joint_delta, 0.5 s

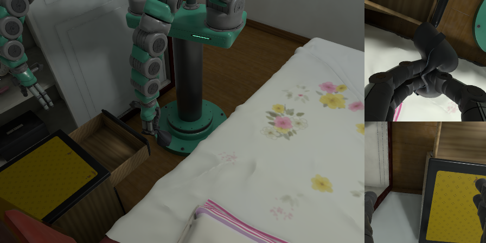R joints 2 21 5 13 -6 21 -93, 747 -328 313, 0 -1 -100, 11 99 -1, 126, tips 0 -75 146, 12 74 147, -12 74 147. L joints -20 19 15 23 -30 11 23, 620 136 210, -1 0 -100, -100 -4 1, 0, tips 0 11 146, 12 -6 147, -12 -6 146. Camera 1240 606 1037, -61 -33 -72, -44 90 -4

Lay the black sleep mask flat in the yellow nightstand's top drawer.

L359525509452600531395500t500488495i500509496m500508496
